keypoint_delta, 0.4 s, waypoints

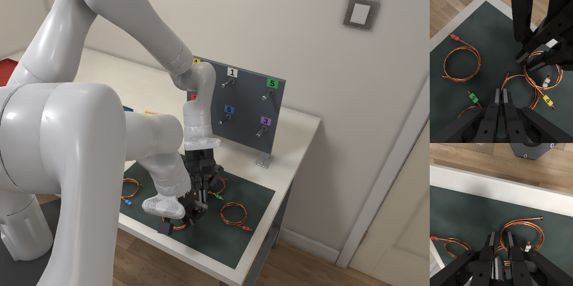R -38 658 529, 18 96 20, -95 12 29, 18. L -4 659 610, 9 90 -43, -98 -1 -22, 3. Camera 687, 3 62 78, 100 -5 0

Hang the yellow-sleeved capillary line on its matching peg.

R495479496500502494502501499 L500500500505500501496500499
